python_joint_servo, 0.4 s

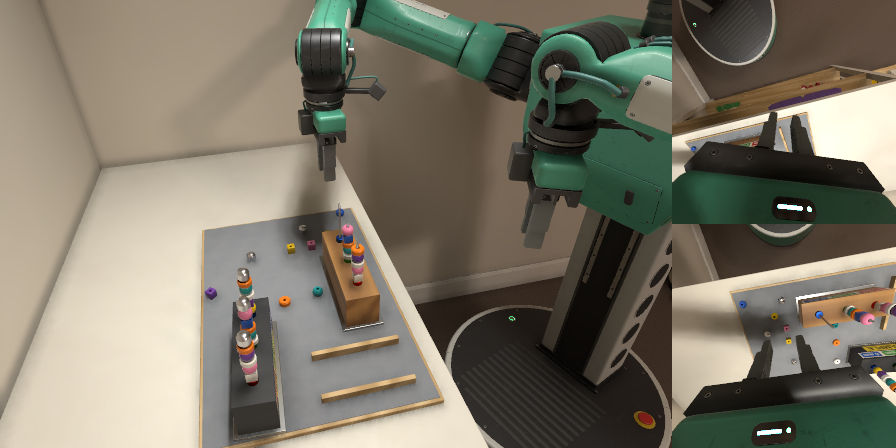R joints 120 55 -112 113 -74 86 -108, 526 -280 185, 2 1 -100, 31 95 1, 35. L joints 108 36 -85 118 109 -96 39, 453 103 240, 1 -1 -100, 71 71 0, 20. Torso joints 517. Camera 906 372 587, -42 -70 -57, -84 54 -3
right.servo_j([2.088, 0.964, -1.951, 1.967, -1.296, 1.495, -1.883])
right.gripper.move(0.035)
left.servo_j([1.885, 0.626, -1.491, 2.058, 1.911, -1.671, 0.674])
left.gripper.move(0.020)
torso.move(0.517)

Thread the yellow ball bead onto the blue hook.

right.servo_j([1.931, 1.025, -2.043, 2.012, -1.481, 1.338, -1.888])
left.servo_j([1.885, 0.626, -1.492, 2.059, 1.909, -1.671, 0.675])
